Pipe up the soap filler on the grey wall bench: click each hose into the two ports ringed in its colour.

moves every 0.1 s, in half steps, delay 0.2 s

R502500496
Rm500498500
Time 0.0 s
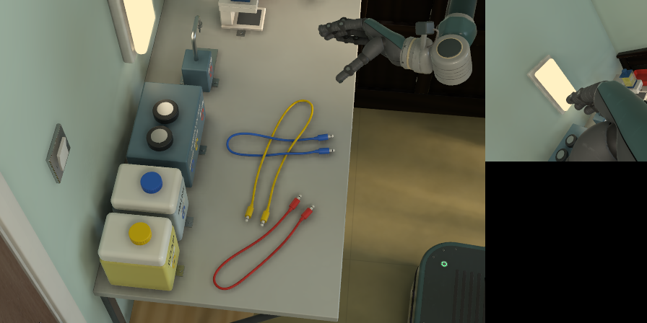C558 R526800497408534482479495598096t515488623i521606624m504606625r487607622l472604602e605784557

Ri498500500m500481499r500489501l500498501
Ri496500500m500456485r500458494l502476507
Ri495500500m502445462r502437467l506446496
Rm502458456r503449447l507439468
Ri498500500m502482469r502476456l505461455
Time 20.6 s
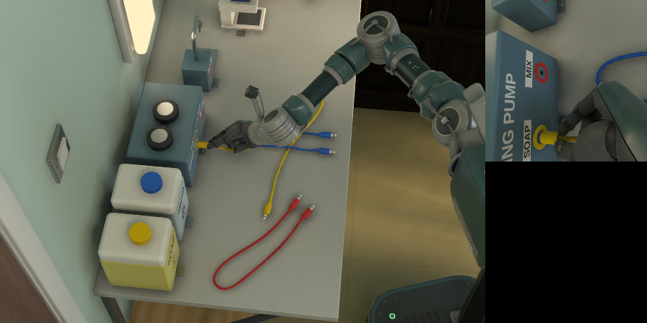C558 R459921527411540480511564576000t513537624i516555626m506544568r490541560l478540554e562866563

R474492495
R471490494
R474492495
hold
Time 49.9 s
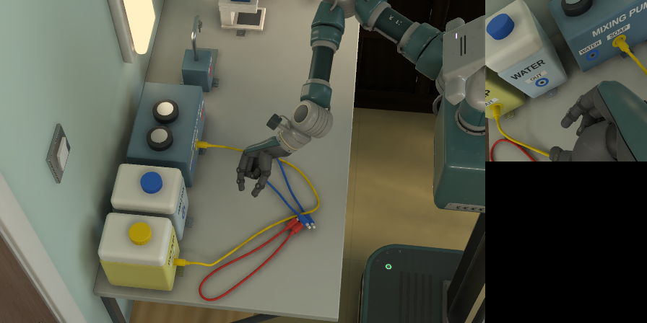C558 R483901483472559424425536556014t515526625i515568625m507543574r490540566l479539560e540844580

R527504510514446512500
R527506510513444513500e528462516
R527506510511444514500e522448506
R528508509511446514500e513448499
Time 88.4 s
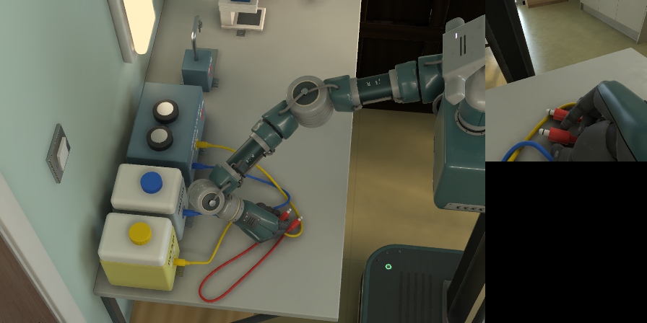C558 R501930478547577544569500428008t515530624i515563625m506544574r490540566l479539560e519871522

R503500498
Rt500505500i501496500
R503498498t500501500i500499500
Rt500507498i501493498m500500499r500500499l500500499
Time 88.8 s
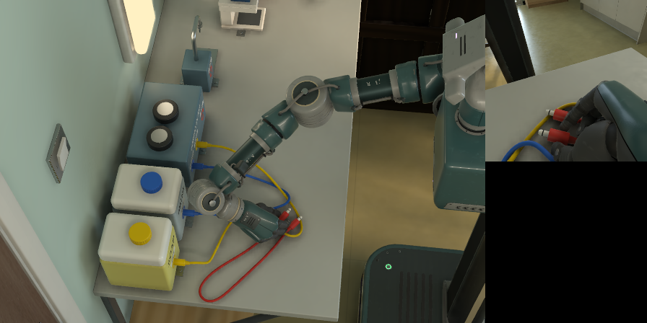C558 R501930478547577544569500428005t515533624i515561625m506544574r490540566l479539560e519871522

Rt501513496i502487496m500500497r500500497l500500497
Rt501515495i502485495l501500497
Rm500500497r500500497
Rt501510497i502490497m500500497r500500497l501501497
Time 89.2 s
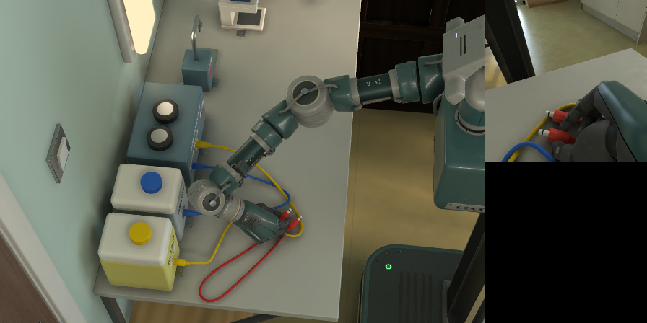C558 R501929478547577544569500428003t515534624i516560625m506544573r490540565l479539559e519870522

R505490504t501511497m500500497
R513472513t501512496i502488496m500500497r500500497
R522458533501492502500m500500497r500500497l500500498
R537456557503482505500m500500497l500500498
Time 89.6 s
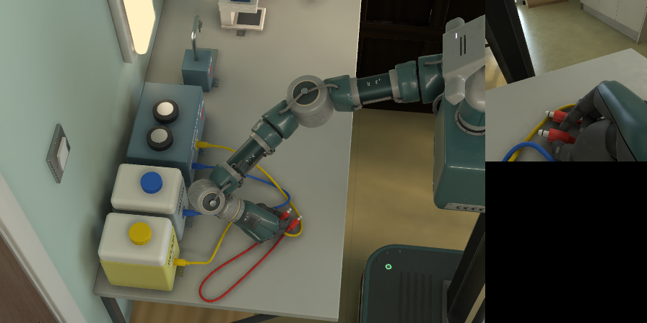C558 R502929478547577544569500428002t515534624i516560625m506544569r491540562l479540555e519870523

R538462571503468510500m500500497r499501497l500500498
R527472572505458513500t501515495i502485495m500500497l500501498e501446553
R512480567507450515500t502518494i503482494e498440527
R499486561506448517500t502520493i504480492m500501498r500501499l500501499e500444519
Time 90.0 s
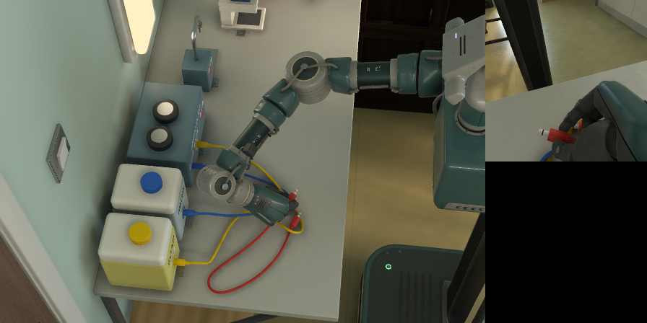C558 R507921489538578550577503436002t515534624i516560625m507544566r491540558l479540553e519864537

R493490555503446517500t502523491i504478490l500501499e503466521
R489492551501446518500t503525490i504476489r500502499e505476525
R488496547501444518500t504527489i502475488e508480528
R485492544500444519500t506523491i500479491
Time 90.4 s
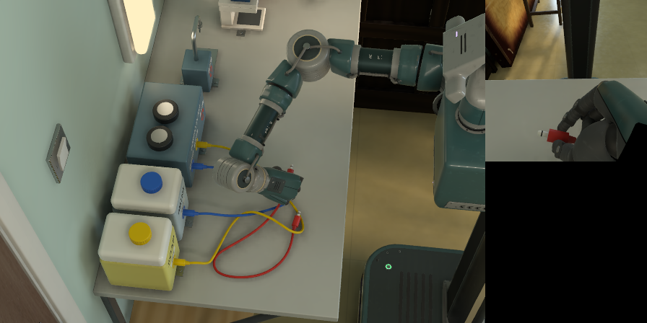C558 R506918502509579561593515467002t515535624i519559626m507545563r490541557l478541551e520853542

R485494544497446518500t506521492i503482493
R485494544496446516500t504514495i502490496m500500499r500501499
R484496547493446516500t502513496
R483496545493444516500i502489496
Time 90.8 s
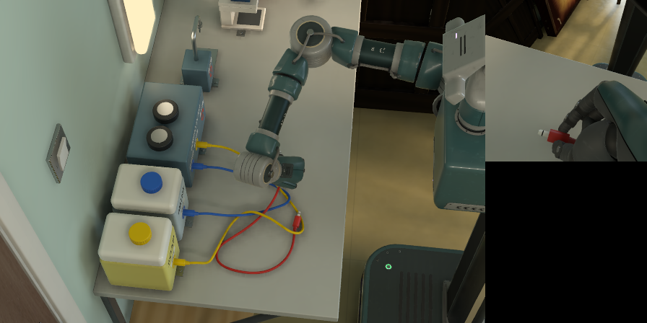C558 R502917511476578557596527504002t515534624i516558625m507545563r490543556l478542551e521848549

R482496548490446515500t500512496
R481498546489446513500
R479498550487446513500
R479498550487446513500
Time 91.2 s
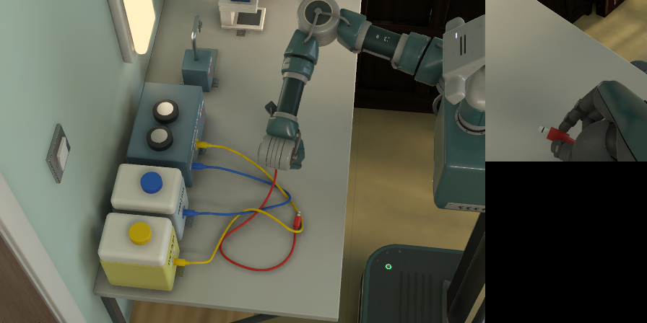C558 R497917520449577538585538537002t516535624i516559625m507545562r490543555l478542550e527843560

R476498549487446513500
R474498550487444510500
R468498552486444508500t500514496i502487496m500500501
R463500555485446507500t500516494i503484494e587498576
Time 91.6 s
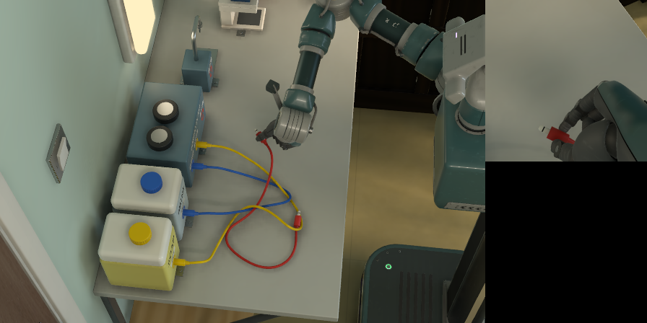C558 R491916530433574508562550560002t516535624i516559625m507545562r490543555l478542550e538840576

R456502554484448505500t500519493i503481493e582502563
R447504555486452504500t501521492i504479492e569506549
R439506553489462502500t501523490i504477490
R432510546494476501500t501526489i503475488
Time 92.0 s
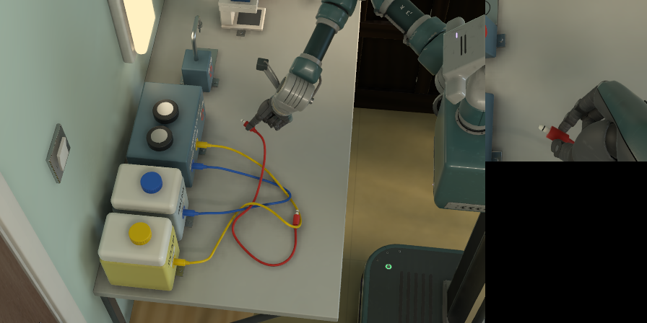C558 R483917539433570475535559573002t517535624i516559625m507545563r490543555l478542550e554840591

R435510532497488502500i501475488
R448508517
R467504508t502526489
R485502502
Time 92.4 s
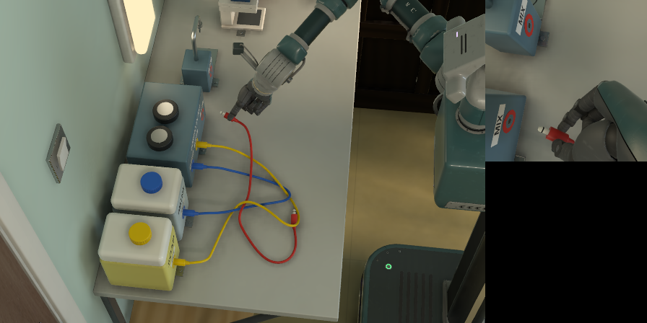C558 R471919548438567459520564575001t516535624i517558625m507545563r490543555l478542550e558842594

R497498499500500500500
hold
hold
R496504498503492501500
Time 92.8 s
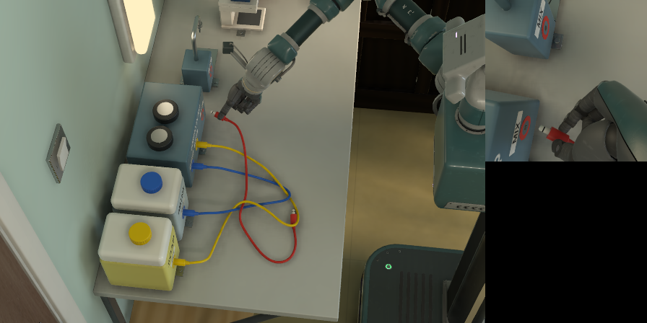C558 R466919549438567458519564575001t516535624i516558625m507545563r490543555l478542550e555843592

R490508499503482501500
R486510499503478501500
R487508501500480500500
R492504498500486500500
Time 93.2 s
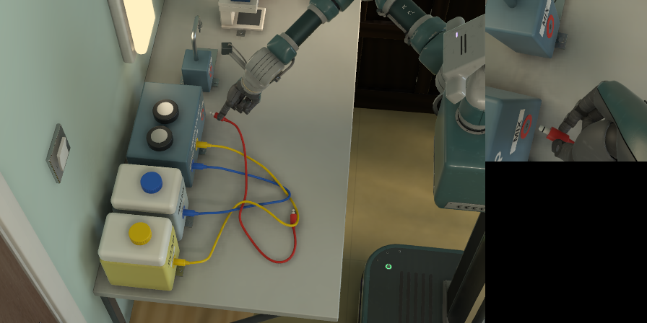C558 R465920549441567456515563576001t516535624i516558625m507545563r490543555l478542550e555843592

R497500499
hold
hold
hold
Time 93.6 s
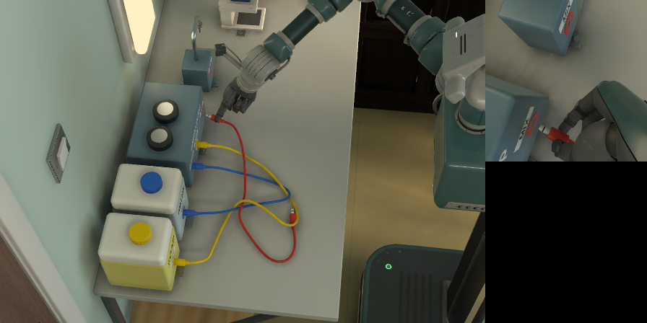C558 R463922549446567450507563577001t516535624i516558625m507545563r490543555l478542550e555844592

R494498501
R487496501
R484496500
R488496500e491494493
R492496502501498502500
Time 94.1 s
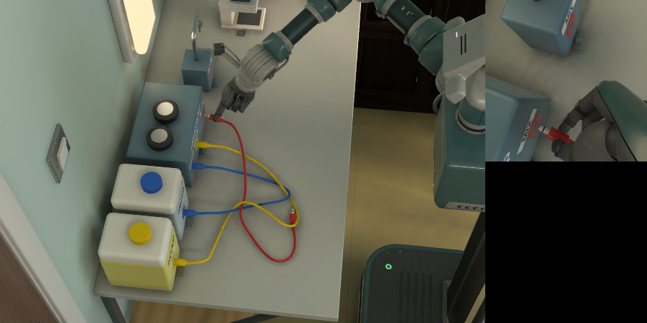C558 R462921549445567450507563577001t516535624i516558625m507545563r490543555l478542550e554844592

R494494506499496503500
R496494505500496504500
R496492505499498505500
hold
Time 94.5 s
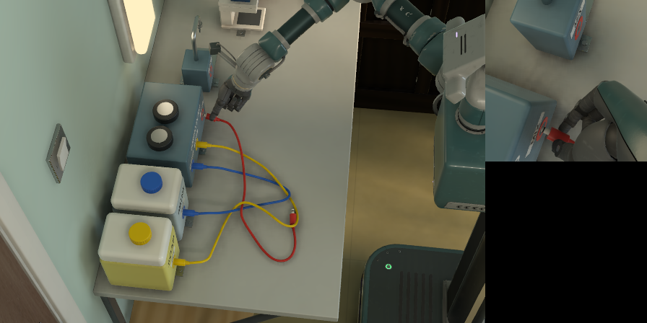C558 R460921550446567449506563577001t515535624i516558625m507545563r490543555l478542550e553843591

hold
R497494499
hold
hold
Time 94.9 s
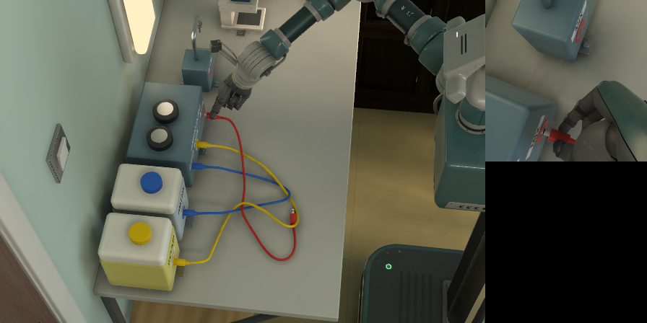C558 R460921551445566448504564577001t514535624i516558625m507545563r490543555l478542550e554844591

R499494498t505533484i506469484
Rt506534483i507468483
R496492498t506535482i507467482
R492492498
